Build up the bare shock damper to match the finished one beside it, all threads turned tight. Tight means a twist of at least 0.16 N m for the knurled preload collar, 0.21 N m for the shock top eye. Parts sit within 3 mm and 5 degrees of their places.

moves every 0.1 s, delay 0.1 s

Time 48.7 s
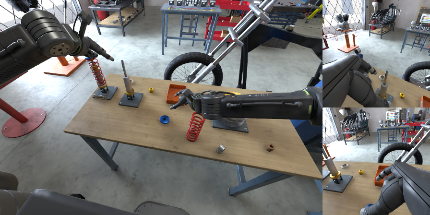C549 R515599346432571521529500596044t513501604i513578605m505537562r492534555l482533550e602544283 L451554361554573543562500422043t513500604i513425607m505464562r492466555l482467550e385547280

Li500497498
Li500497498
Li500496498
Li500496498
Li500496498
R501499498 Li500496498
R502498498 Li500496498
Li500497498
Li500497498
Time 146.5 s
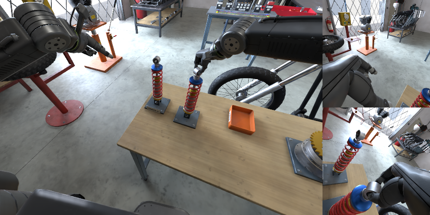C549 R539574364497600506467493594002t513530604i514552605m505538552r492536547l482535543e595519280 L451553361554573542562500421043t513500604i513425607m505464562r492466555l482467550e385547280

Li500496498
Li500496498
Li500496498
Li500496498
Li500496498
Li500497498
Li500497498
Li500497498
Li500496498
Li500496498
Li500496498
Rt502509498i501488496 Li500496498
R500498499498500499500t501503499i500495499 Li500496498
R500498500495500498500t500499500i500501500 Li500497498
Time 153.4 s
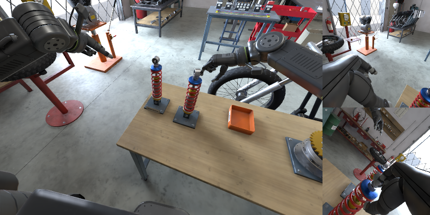C549 R546577358470595510410468528025t513512604i512562605m505536563r492534555l482533550e605547281 L451552361554573543562500422043t513500604i513425607m505464562r492466555l482467550e384547280

R481495514494499481500i501504500 Li500496498
R490495520494500480500i499507501 Li500496498
R499495521494501480500i499507501e455475525 Li500496498
R504496516496501485500i498506500e466481516 Li500497498
Ri498503500 Li500497498
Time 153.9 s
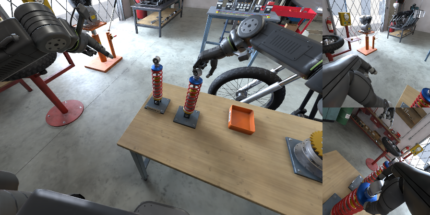C549 R542575363492600502404492528027t513512604i514566606m505536563r492534555l482533550e593540289 L451553361554573542562500422043t513500604i513425607m505464562r492466555l482467550e385547280

Li500497498
Ri499498500 Li500496498
Ri499496500 Li500496498
R501499499i499495500 Li500496498
Ri499494500 Li500496498
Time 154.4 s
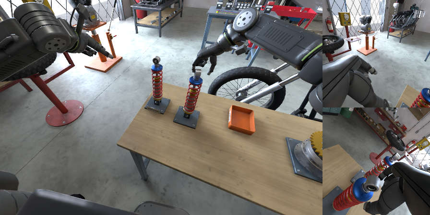C549 R543575365500600500404500529030t513512604i512572605m505536563r492534555l482533550e589537290 L451553361554573543562500421043t513500604i513425607m505464562r492466555l482467550e385547280

Ri500493499 Li500497498
Ri500493499 Li500497498
Ri500497500 Li500497498
R500499497500497500500t500504500i501500500 Li500496498
R495499496500492500500 Li500496498
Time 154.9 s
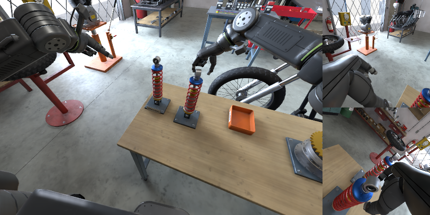C549 R543575365500600500404500529029t513512604i512571605m505536563r492534555l482533550e589537290 L451553361554573542562500422043t513500604i513425607m505464562r492466555l482467550e385547279

R490500496500487500500t500504500 Li500496498
R487500495500485501500t500504500i500500501 Li500496498
R488500496500487501500i500501500 Li500496498
R493500496t500503500 Li500496498
R498500497t500503500i500501500 Li500497498
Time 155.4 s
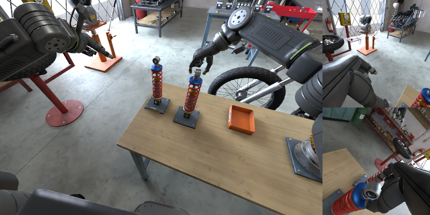C549 R539575364499600500401499512024t513517604i513571605m505536563r492534555l482533550e583538293 L451553361554573542562500422043t513500604i513425607m505464562r492466555l482467550e385547279

Rt500503500 Li500497498
Rt500503500 Li500497498
Rt500503500 Li500496498
Rt500503500i500501500 Li500496498
Rt500503500 Li500496498
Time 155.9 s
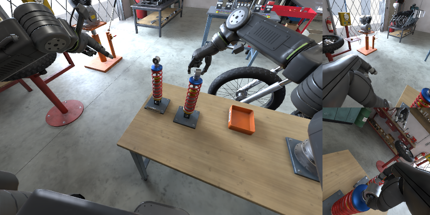C549 R538575364499600500401499511020t513522604i513572606m505536563r492534555l482533550e582538293 L451553361554573542562500421043t513500604i513425607m505464562r492466555l482467550e385547279

Rt500503500 Li500496498
Rt500503500i500501500 Li500496498
Li500497498
Rt500502500i500501500 Li500497498
Rt500501499i500498500 Li500497498
Rt501511496i501487499m500500498r500500499l500500499 Li500496498
R500499498500508500500t502521492i502476497m500500497r500500497l500500498 Li500496498
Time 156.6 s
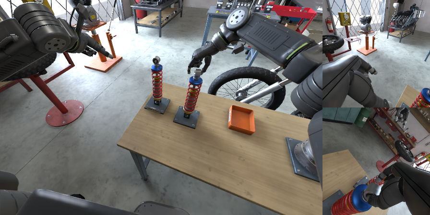C549 R538575364499600500401499511014t513526604i513570606m505536562r492534555l482533550e582538293 L451553361554573542562500421043t513500604i513425607m505464562r492466555l482467550e385547279

R500499498500520500500t503527488i503471494 Li500496498
R499498498500535500500t503524489i502481495m500500497l500500498e528484483 Li500496498
R498498498500547500500t503528487i502483493m500500497r500500498l500500498 Li500496498
R498498498500555500500r500500498 Li500496498
R498498498501559500500t504528487m500500497r500500498l501500498e508454479 Li500497498
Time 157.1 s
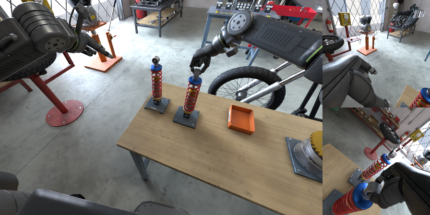C549 R539575364500600500417500556001t512532603i516553604m505536557r492534551l482533547e592531287 L451552361554573543562500421043t513500604i513425607m505464562r492466555l482467550e384547280

R498499499501558500500r500500498 Li500497498
R498499499501556500500t507529486m500500497r500500498l500501498 Li500497498
R498499500500553500500r500500498l500500498e474462495 Li500496498
R499499501500549500500e477480502 Li500496498
R499499501500545500500t510528486m500501499r500501498l500501498 Li500496498
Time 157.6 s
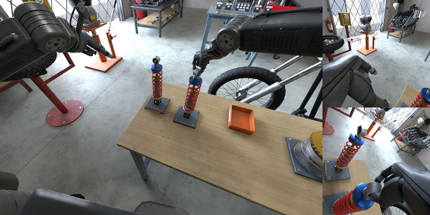C549 R539575364500600500480500598000t508532603i516554604m505536554r492534549l482534544e588514282 L451553361554573543562500421043t513500604i513425607m505464562r492466555l482467550e385547280

R500499501501541499500 Li500496498
R500499501500538499500t512528485m500501499 Li500496498
R501499501500537499500e475500511 Li500497498
R501499501499535499500t513528485r499501500e480509513 Li500497498
R502499501499533499500 Li500497498
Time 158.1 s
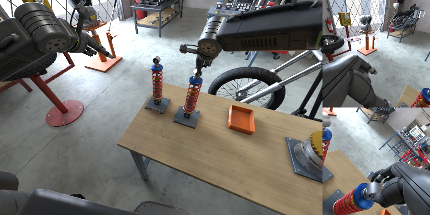C549 R538575364500600501533499594000t507533603i517554604m505538553r492535547l482535543e579512285 L451553361554573543562500422043t513500604i513425607m505464562r492466555l482467550e385547280

R502499501499531499500t515529485 Li500496498
R502499501499529499500 Li500496498
R502499501499523500500 Li500496498
R503499501499515500500t517529484i499482492r500501499 Li500496498
R503499500 Li500496498
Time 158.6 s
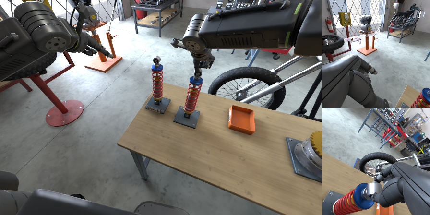C549 R538575364500600501564499577000t507533603i517554604m505538553r491536547l482535543e572514288 L451552361554573543562500422043t513500604i513425607m505464562r492466555l482467550e386547280

Li500497498
Rt518530483 Li500497498
Li500497498
Li500496498
Li500496498
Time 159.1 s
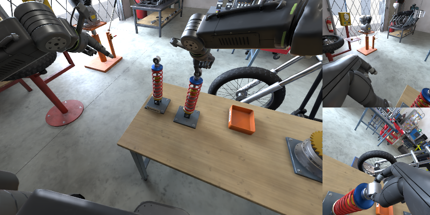C549 R538575364500600501565499576000t507533603i517554604m505538553r491536547l482535543e571514288 L451552361554573543562500421043t513500604i513425607m505464562r492466555l482467550e386547280

Li500496498
Li500496498
Li500496498
R503499500499505500500 Li500496498
R503499500499509500500 Li500497498
R503499500499510500500 Li500497498
Li500497498
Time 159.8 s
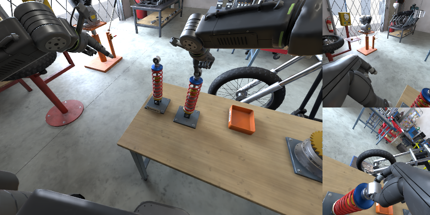C549 R538575364500600501570499572000t508533603i517554604m505538553r491536547l482535543e570514289 L451552361554573543562500422043t513500604i513425607m505464562r492466555l482467550e386547280

Li500496498
Li500496498
Li500496498
Li500496498
Li500496498
Li500497498
Li500497498
Rt512521491i498487495 Li500497498
R504498500t503505499i499497499 Li500496498
R504497500t500499500i500501500 Li500496498
Rt501499500i501502500 Li500496498
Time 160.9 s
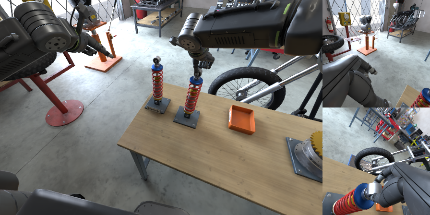C549 R538575364500600501572499570002t506530604i517553604m505538553r491536547l482535543e569514289 L451553361554573542562500421043t513500604i513425607m505464562r492466555l482467550e386547280

R503496499t502499500i501504501 Li500496498
Rt501500499i500504500 Li500496498
R500494499t502493499i499509501m500499502r500500501l500500501 Li500497498
R500485499t504481499i498515501m500500505r500498505l500498504 Li500497498
R501476498500499500500t506473499i497520501m500500505r500499504l500499503 Li500497498
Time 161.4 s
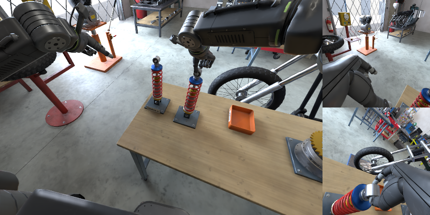C549 R538573364500600500572500569017t509521604i517564605m505537555r491535548l482534544e568514288 L451552361554573542562500421043t513500604i513425607m505464562r492466555l482467550e385547280

R502471497500495500500t504478500i497516501m500500505r500499506l501498503 Li500496498
R503469493500491500500t502490500m500500504r500499504l501499504e507485489 Li500496498
R504467485500485500500t500499501i498501500m500499504r500499504 Li500496498
R507466475500480500500t500502501i499497500r500500502 Li500496498
R510470460500477500500i499496499r500500501e536470463 Li500496498
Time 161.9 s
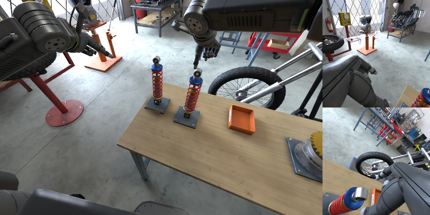C549 R539560360501600500561499579043t513502604i513578606m505536562r492534555l482532549e574507283 L451553361554573542562500421043t513500604i513425607m505464562r492466555l482467550e385547279

R514477448500478500500l500500501e542471456 Li500496498
R516487439500481500500e545477453 Li500497498
R516494438499484500500e545487456 Li500497498
R514499446499489500500e537494464 Li500497498
R510501458e526497474 Li500496498
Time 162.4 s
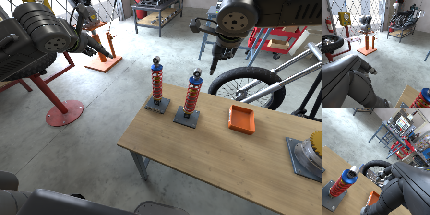C549 R545555341501600502540498592041t513502605i512575605m505536562r492534555l482532550e588498268 L451553361554573542562500421043t513500604i513425607m505464562r492466555l482467550e385547280

R506501475e514499485 Li500496498
Li500496498
R501500495 Li500496498
Li500496498
Li500497498
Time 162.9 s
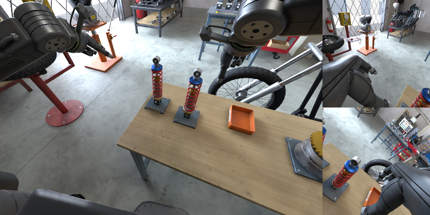C549 R547555333501600501537499593041t513502605i512576605m505536562r492534555l482532550e595498261 L451553361554573542562500421043t513500604i513425607m505464562r492466555l482467550e385547280

R501500498 Li500497498
Li500497498
Li500496498
Li500496498
Li500496498
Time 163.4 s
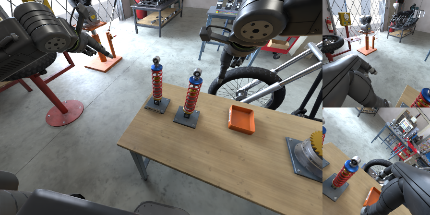C549 R547555333501600501537499593041t513502605i512576605m505536562r492534555l482532550e595498261 L451553361554573542562500421043t513500604i513425607m505464562r492466555l482467550e385547280

Li500496498
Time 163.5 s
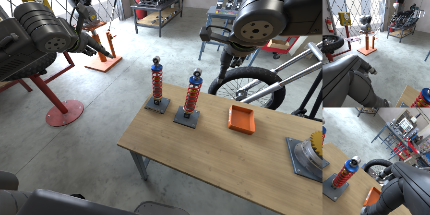C549 R547555333501600501537499593041t513502605i512576605m505536562r492534555l482532550e595498261 L451553361554573542562500421043t513500604i513425607m505464562r492466555l482467550e385547280

Li500496498
Li500497498
Li500497498
Li500497498
Li500496498
Li500496498
Li500496498
Li500496498
Li500496498
Li500496498
Li500497498
Li500497498
Li500497498
Li500496498
Li500496498
Li500496498
Li500496498
Li500496498
Li500497498
Li500497498
Li500497498
Li500496498
Li500496498
Li500496498
Li500496498
Li500496498
Li500497498
Li500497498
Li500497498
Li500496498
Li500496498
Li500496498
Li500496498
Li500496498
Li500496498
Li500497498
Li500497498
Li500497498
Li500496498
Li500496498
Li500496498
Li500496498
Li500496498
Li500497498
Li500497498
Li500497498
Li500496498
Li500496498
Li500496498
Li500496498
Li500496498
Li500497498
Li500497498
Li500497498
Li500496498
Li500496498
Li500496498
Li500496498
Li500496498
Li500497498
Li500497498
Li500497498
Li500496498
Li500496498
Li500496498
Li500496498
Li500496498
Li500496498
Li500497498
Li500497498
Li500497498
Li500496498
Li500496498
Li500496498
Li500496498
Li500496498
Li500497498
Li500497498
Li500497498
Li500496498
Li500496498
Li500496498
Li500496498
Li500496498
Li500497498
Li500497498
Li500497498
Li500496498
Li500496498
Li500496498
Li500496498
Li500496498
Li500496498
Li500497498
Li500497498
Li500497498
Li500496498
Li500496498
Li500496498
Li500496498
Li500496498
Li500497498
Li500497498
Li500497498
Li500496498
Li500496498
Li500496498
Li500496498
Li500496498
Li500497498
Li500497498
Li500497498
Li500496498
Li500496498
Li500496498
Li500496498
Li500496498
Li500496498
Li500497498
Li500497498
Li500497498
Li500496498
Li500496498
Li500496498
Li500496498
Li500496498
Li500497498
Li500497498
Li500497498
Li500496498
Li500496498
Li500496498
Li500496498
Li500496498
Li500497498
Li500497498
Li500497498
Li500496498
Li500496498
Li500496498
Li500496498
Li500496498
Li500496498
Li500497498
Li500497498
Li500497498
Li500496498
Li500496498
Li500496498
Li500496498
Li500496498
Li500497498
Li500497498
Li500497498
Li500496498
Li500496498
Li500496498
Li500496498
Li500496498
Li500497498
Li500497498
Li500497498
Li500496498
Li500496498
Li500496498
Li500496498
Li500496498
Li500496498
done
